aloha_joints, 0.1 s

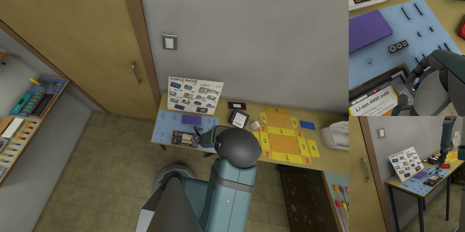R joints -88 58 114 -7 64, 41 459 41, -54 -2 -84, 74 47 -48, 14, tips 17 26 106, 17 68 108, 6 43 74. Torso joints 802. Base. Head 100 66. Camera -71 232 908, -7 40 -91, 98 18 0
[-1.531, 1.008, 1.986, -0.127, 1.114, 0.15, 0.017, 0.026, 0.106, 0.017, 0.068, 0.108, 0.006, 0.043, 0.074, 0.802, 0.000, 0.000, 0.000, 1.752, 1.151]

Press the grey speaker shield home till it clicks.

[-1.534, 1.012, 1.996, -0.195, 0.970, 0.15, 0.017, 0.026, 0.106, 0.017, 0.068, 0.108, 0.006, 0.043, 0.074, 0.802, 0.000, 0.000, 0.000, 1.749, 1.150]
